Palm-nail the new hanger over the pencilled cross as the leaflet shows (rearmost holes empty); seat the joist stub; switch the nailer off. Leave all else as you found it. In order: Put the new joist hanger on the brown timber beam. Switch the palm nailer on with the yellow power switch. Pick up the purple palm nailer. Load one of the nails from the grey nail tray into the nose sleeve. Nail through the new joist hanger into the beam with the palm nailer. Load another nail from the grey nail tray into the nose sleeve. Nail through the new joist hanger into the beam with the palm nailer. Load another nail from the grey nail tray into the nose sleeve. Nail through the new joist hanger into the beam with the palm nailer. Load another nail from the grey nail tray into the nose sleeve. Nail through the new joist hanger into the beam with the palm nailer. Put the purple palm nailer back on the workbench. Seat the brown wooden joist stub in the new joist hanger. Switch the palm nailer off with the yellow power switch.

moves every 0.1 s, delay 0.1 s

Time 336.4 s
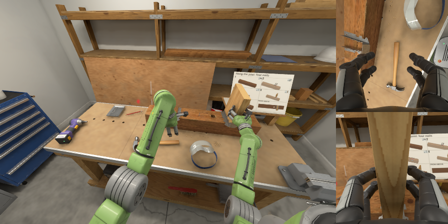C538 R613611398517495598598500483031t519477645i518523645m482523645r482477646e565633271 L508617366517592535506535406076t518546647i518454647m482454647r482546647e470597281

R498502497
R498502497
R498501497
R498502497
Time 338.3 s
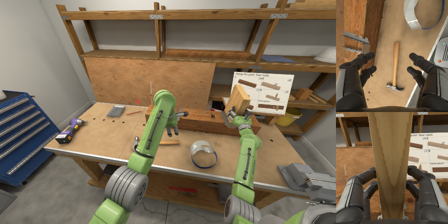C538 R613612399517495598599500483031t518477645i518523645m482523645r482477646e565633271 L508617366517592535506535406076t518546647i518454647m482454647r482546647e470597281

R498498498t500518493i500475490m500476491r500524491
Rt501504499i500494499m500494499r500506499
Rt501499500i500501500m500501500r500499500
R499498498t500499500i500501500m500501500r500499500
R499498498500500500500t500499500i500501500m500501500r500499500
Rt500498500i500502500m500501500r500498500
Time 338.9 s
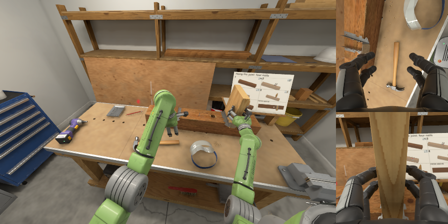C538 R613612399517494598599500483035t519474646i518526646m482526646r482474646e565633271 L508617366517592535506535406076t518546647i518454647m482454647r482546647e470597282

Rt500493500i500507500m500507500r500493500
Rt500487500i500513500m500513500r500486500
Rt500483500i500517500m500517500r500483500
Rm500514500r500487500
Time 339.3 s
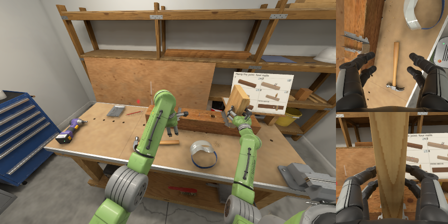C538 R613612399517495598599500483045t519469646i518530646m482529646r482470646e565633272 L508617366517592535506535406076t518546647i518454647m482454647r482546647e470597282

Ri500508500
hold
hold
Rt500499501
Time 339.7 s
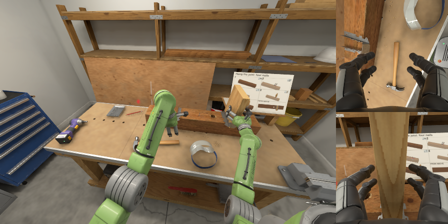C538 R613612399517495598599500483074t519455646i518545646m482545646r482455646e565633271 L508617366517592535506535406076t518546647i518454647m482454647r482546647e470597282

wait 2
R499500498
R498504497499500500500
R497507493498500500500
R496505487
R495502478
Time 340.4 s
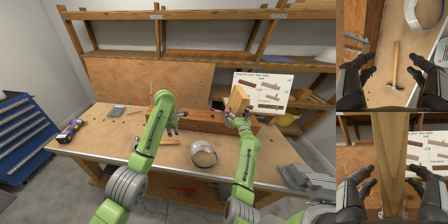C538 R613614398517496598599500483076t519454647i518545646m482545646r482455646e565634270 L508617366517592535506535406076t518546647i518454647m482454647r482546647e470597282

R494500468
R493500461
R492500459
R492501460
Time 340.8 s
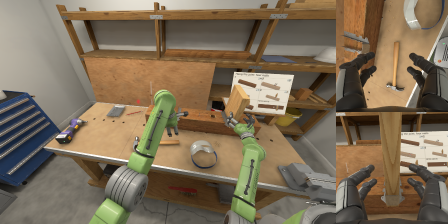C538 R611615386517497598598500483076t519454647i518545646m482545646r482455646e560637260 L508617366517592535506535406076t518546647i518454647m482454647r482546647e470597282

R493500464
R494500472
R497500485
hold
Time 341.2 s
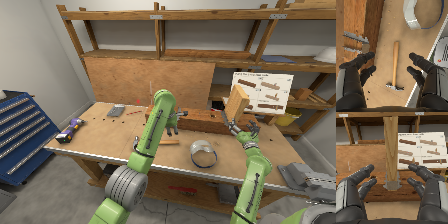C538 R608616371517497598599500483076t519454647i518545646m482545646r482455646e554639249 L508617367517592535506535406076t518546647i518454647m482454647r482546647e470597282

hold
hold
hold
hold
hold
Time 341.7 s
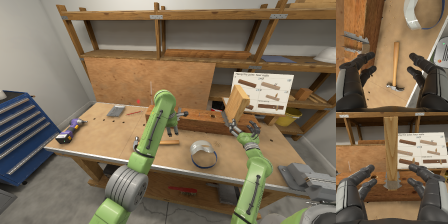C538 R608616371517497598599500483076t519454647i518545646m482545646r482455646e553639248 L508617367517592535506535406076t518546647i518454647m482454647r482546647e470597282

hold
R499500499
R500500499
hold
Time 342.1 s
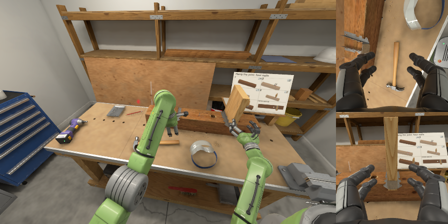C538 R608616371517497598599500483076t519454647i518545646m482545646r482455646e553639249 L508617367517592535506535406076t518546647i518454647m482454647r482546647e470597282

hold
hold
B500501500
B502505500
B505511501
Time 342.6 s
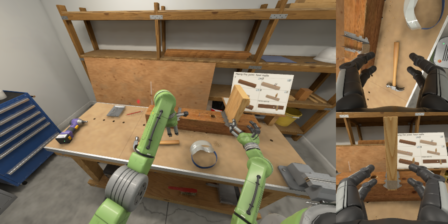C538 R608616371517497598599500483076t519454647i518545646m482545646r482455646e553639249 L508617367517592535506535406076t518546647i518454647m482454647r482546647e470597282

B508519501
B511527502
B514534502
B517540503
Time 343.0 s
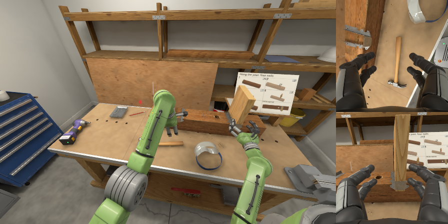C538 R607616371517497598599500483076t519454647i518545646m482545646r482455646e554639248 L507617367517592535506535406076t518546647i518454647m482454647r482546647e470597282

B519546503
B521552503
B523556503
B524560504
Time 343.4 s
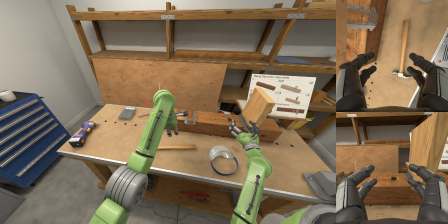C538 R608616371517497598599500483076t519454647i518545646m482545646r482455646e556639248 L507617367517592535506535406076t518546647i518454647m482454647r482546647e472597281

B526563504
B527565504
B527567505
B527568505
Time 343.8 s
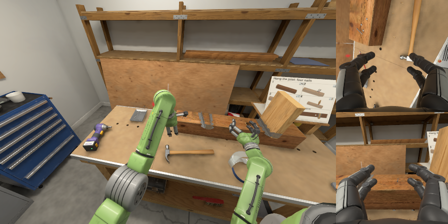C538 R608616371517497598599500483076t519454647i518545646m482545646r482455646e557639247 L508617367517592535506535406076t518546647i518454647m482454647r482546647e474597281

B528568504
B527566504
B526565504
B525562504
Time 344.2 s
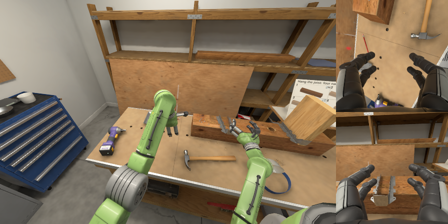C538 R608616370517497598599500483076t519454647i518545646m482545646r482455646e557639247 L508617366517592535506535406076t518546647i518454647m482454647r482546647e474597281

B524558504
B522553504
B520549503
B518544503
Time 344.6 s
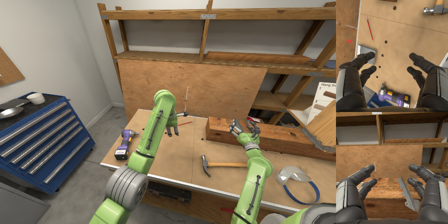C538 R609616370517497598599500483076t519454647i518545646m482545646r482455646e557639247 L508617366518592535506535406076t518546647i518454647m482454647r482546647e474597281

B516537502
B513530502
B510524502
B506517501
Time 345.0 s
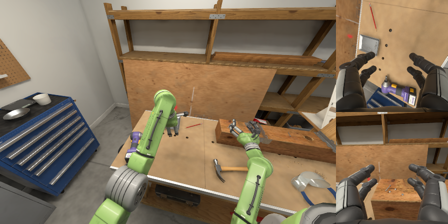C538 R609616370517497598599499483076t519454647i518545646m482545646r482455646e556639248 L508617366518592535506535406076t518546647i518454647m482454647r482546647e473597281

B503509500
hold
hold
hold
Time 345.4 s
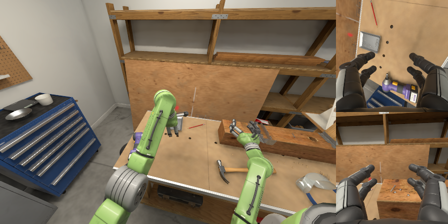C538 R608616370517496598599500483076t519454647i518545646m482545646r482455646e554639248 L508617366518592535506535406076t518546647i518454647m482454647r482546647e471597282

hold
hold
hold
hold
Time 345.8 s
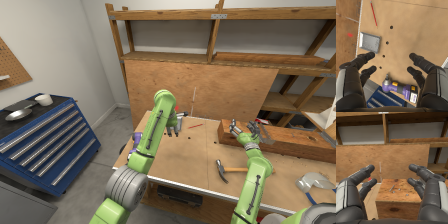C538 R608616371517497598599500483076t519454647i518545646m482545646r482455646e553639249 L508617367517592535506535406076t518546647i518454647m482454647r482546647e470597282

hold
hold
hold
L493502500498496498500
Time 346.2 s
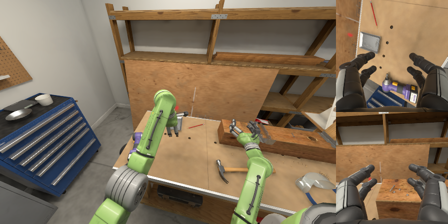C538 R608616371517497598599500483076t519454647i518545646m482545646r482455646e553639249 L508617367517592535506535406076t518546647i518454647m482454647r482546647e470597282

L485504502496492496500
L478507503495489494500
L474508504494486492500
L473509504493485492500
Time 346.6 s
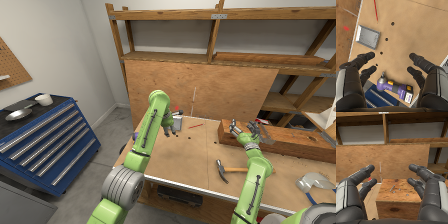C538 R608616371517497598599500483076t519454647i518545646m482545646r482455646e553639249 L503619367519593533517530406076t518546647i518454647m482454647r482546647e467596283

L473510504493485492500
L473509504493485492500
L473509504493485493500
L473509505492485493500
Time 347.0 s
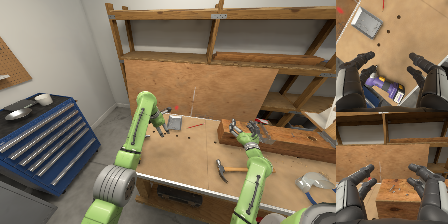C538 R608616371517497598599500483076t519454647i518545646m482545646r482455646e554639249 L491624370524593527543515411076t518546647i518454647m482454647r482546647e461596283

L473509505492484493500
L473509504492484494500
L474509504492485494500
L474509504492485494500
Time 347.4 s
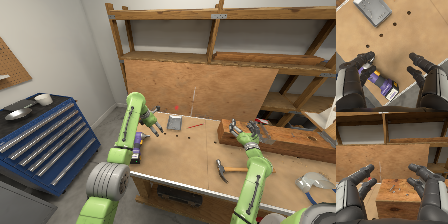C538 R608616371517497598599500483076t519454647i518545646m482545646r482455646e554639249 L480628372527594521563499423076t518546647i518454647m482454647r482546647e456594285

L474509504492485494500
L473510504491485495500e488500510
Re501501501 L473509504491485495500e488504513
L474509505491485496500e487504513
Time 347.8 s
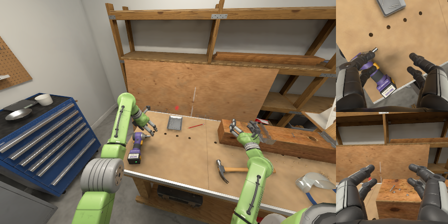C538 R608615371517497598599500483076t519454647i518545646m482545646r482455646e554639249 L469632374531594515578484440076t518546647i518454647m482454647r482546647e451592289

Re500499501 L474509505491485496500e487502513
L473510504491485496500e487498511
L474509504491484496500e486497511
Re500499501 L474509504491484496500e486499513
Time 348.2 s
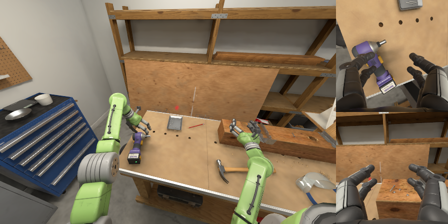C538 R608616370517497598599500483076t519454647i518545646m482545646r482455646e554639248 L458636376534593510588472461076t518546647i518454647m482454647r482546647e445593294

Re500499501 L474509504490485497500e485501515
L473509504490485497500e485499515
L475511504491485497500
L477518504492487498500
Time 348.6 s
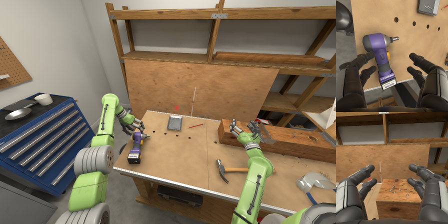C538 R608615370517497598599500483076t519454647i518545646m482545646r482455646e554638248 L447640378538592504592463487076t518546647i518454647m482454647r482546647e439592300

L482524503493490498500
L489524501496494499500
L496519499
L500510499501499501500
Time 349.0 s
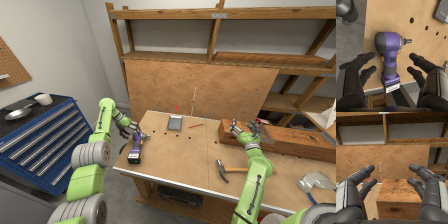C538 R608615370517497598599500483076t519454647i518545646m482545646r482455646e554638248 L441650380540592500592460502076t518546647i518454647m482454647r482546647e435592304

hold
hold
hold
hold
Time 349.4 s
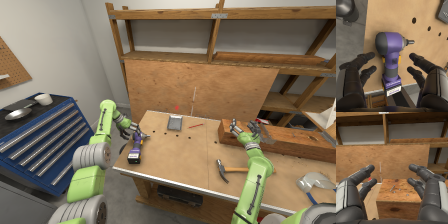C538 R608615370517497598599500483076t519454647i518545646m482545646r482455646e554638248 L441651380539592501592461502076t518546647i518454647m482454647r482546647e435593304

hold
hold
hold
L501499498
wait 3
Re500494500 L505503493500500501500
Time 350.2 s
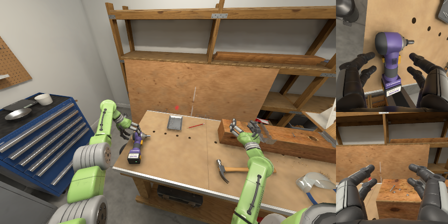C538 R608615370517497598599500483076t519454647i518545646m482545646r482455646e554638248 L441651380539592501592461502076t518546647i518454647m482454647r482546647e435594304

Re500493500 L511507488500500502500e508515490
L514509485500500502500e510519487
L514511485499500502500e509516488
L509511491e506510494
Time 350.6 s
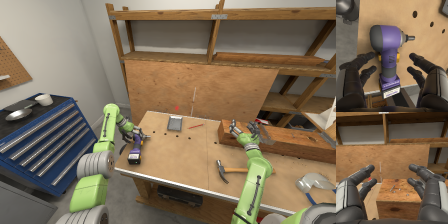C538 R608617370517497598599500483076t519454647i518545646m482545646r482455646e553638248 L446656375537593501593463502076t518546647i518454647m482454647r482546647e438600299

L504514496
L502513499
L501508500
L503504500
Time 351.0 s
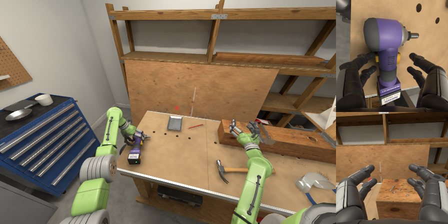C538 R608616370517497598599500483076t519454647i518545646m482545646r482455646e554638248 L448661374536593500593464502076t518546647i518454647m482454647r482546647e439604298

L505500499
L505499498
L504499496
L502499494
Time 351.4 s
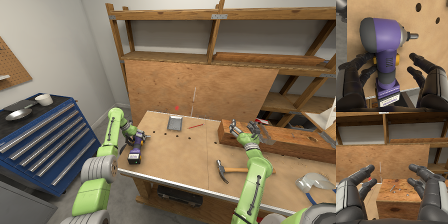C538 R608616370517497598599500483076t519454647i518545646m482545646r482455646e554638248 L449662374536593501593464502079t518546647i518451647m482454647r482546647e440604298

L501499492500500500500i500504500
L501499492i500506500
L501499493
hold
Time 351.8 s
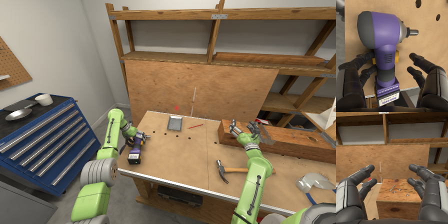C538 R608616370517497598599500483076t519454647i518545646m482545646r482455646e554638248 L450662372536593501593464502078t518546647i518452647m482454647r482546647e441605295

L499500497
L495498499
L492496500i500504500
L493489500
